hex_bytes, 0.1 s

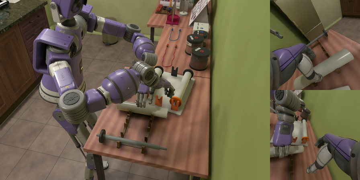R 107 720 822, 0 100 0, 82 0 58, 83, tips 15 -2 124, 21 95 125, 4 95 125, -13 96 122. L 29 848 947, 0 100 0, 25 0 97, 69, tips 15 -4 124, 21 -89 125, 4 -89 125, -13 -89 121. Base. Camera 954, 0 64 77, 100 1 0

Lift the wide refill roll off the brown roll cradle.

80080080080080080023F8008008008008008008008008008008008007FE7F984080080080047B800800800800800800800800800800800800800800800
